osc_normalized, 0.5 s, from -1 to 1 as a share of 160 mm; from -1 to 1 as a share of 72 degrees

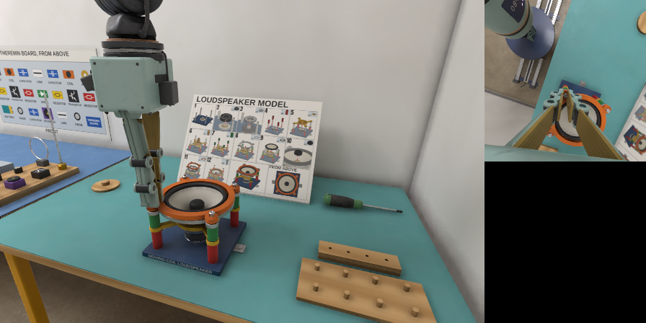R 470 -271 137, 0 0 -100, 98 20 0, 9. Camera 95 -565 375, 89 27 -36, 30 -95 2

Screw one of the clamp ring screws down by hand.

[0.002, 0.001, -0.001, -0.001, 0.000, -0.607, 0.92]
